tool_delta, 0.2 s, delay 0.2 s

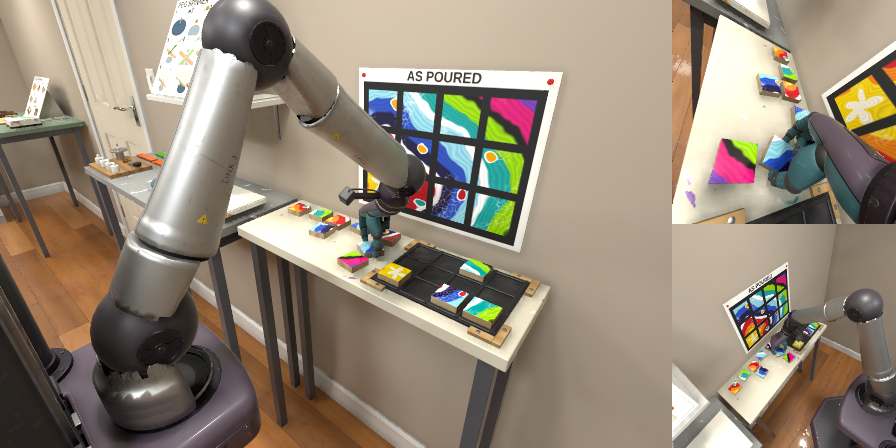R 70 420 724, 0 100 0, -29 0 96, 29, tips 15 16 124, 15 76 125, 7 44 71, -10 40 63, -21 39 57. Base. Camera 437, -1 45 89, 100 2 0

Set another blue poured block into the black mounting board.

R499499480500500501485t501514498i501486498m500500496r500500496l500500497 B500500500
